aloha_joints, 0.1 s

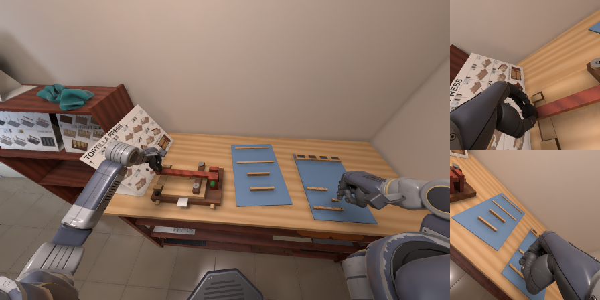R joints 106 42 -52 129 65 -105 -7, 304 -390 261, -1 0 -100, 100 1 -1, 0, tips 21 44 80, 17 48 124, 6 44 75, -10 40 66, -22 38 59. L joints 53 48 -66 93 31 -76 24, 565 264 159, 0 1 -100, -100 -4 0, 23, tips 20 -29 124, 24 -67 125, 6 -65 125, -10 -43 56, -22 -41 51. Torso joints 689. Base. Camera 113 -7 702, 70 -6 -72, -9 -100 0
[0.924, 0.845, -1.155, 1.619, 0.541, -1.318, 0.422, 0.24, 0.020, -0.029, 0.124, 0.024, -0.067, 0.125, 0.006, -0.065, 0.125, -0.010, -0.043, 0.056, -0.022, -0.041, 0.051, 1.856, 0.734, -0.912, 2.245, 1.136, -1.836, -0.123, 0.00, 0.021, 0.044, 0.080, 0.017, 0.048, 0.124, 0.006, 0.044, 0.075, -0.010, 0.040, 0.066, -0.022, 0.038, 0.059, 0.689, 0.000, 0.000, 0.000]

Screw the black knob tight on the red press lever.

[0.925, 0.845, -1.155, 1.618, 0.549, -1.317, 0.411, 0.08, 0.008, -0.053, 0.115, 0.023, -0.054, 0.122, 0.006, -0.054, 0.120, -0.010, -0.043, 0.056, -0.022, -0.041, 0.051, 1.856, 0.733, -0.912, 2.245, 1.136, -1.836, -0.123, 0.00, 0.021, 0.044, 0.080, 0.017, 0.047, 0.125, 0.006, 0.044, 0.074, -0.010, 0.040, 0.067, -0.022, 0.038, 0.059, 0.689, 0.000, 0.000, 0.000]
